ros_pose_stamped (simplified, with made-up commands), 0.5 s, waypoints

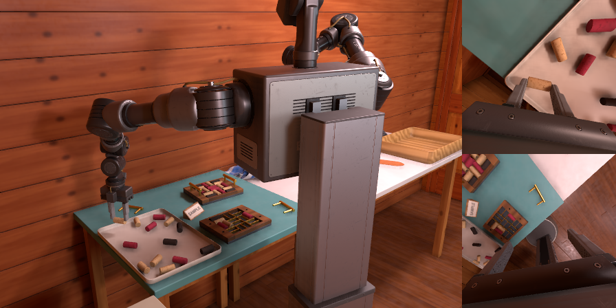R 380 -180 352, 0 0 -100, -27 -96 0, 110. L 563 453 72, 0 0 -100, -67 -74 0, 47. Base. Camera -851 641 766, 86 -40 -32, -43 -90 -1
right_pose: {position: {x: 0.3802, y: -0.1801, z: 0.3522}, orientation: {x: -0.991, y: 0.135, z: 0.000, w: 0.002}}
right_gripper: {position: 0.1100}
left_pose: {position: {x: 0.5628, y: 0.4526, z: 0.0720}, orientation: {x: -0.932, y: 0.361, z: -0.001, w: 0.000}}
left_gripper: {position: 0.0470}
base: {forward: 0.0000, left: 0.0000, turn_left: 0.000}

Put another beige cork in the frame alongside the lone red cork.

right_pose: {position: {x: 0.3801, y: -0.1807, z: 0.3521}, orientation: {x: -0.991, y: 0.135, z: 0.000, w: 0.002}}
left_pose: {position: {x: 0.5097, y: 0.2733, z: 0.0890}, orientation: {x: -0.882, y: 0.471, z: -0.001, w: 0.001}}
left_gripper: {position: 0.0375}
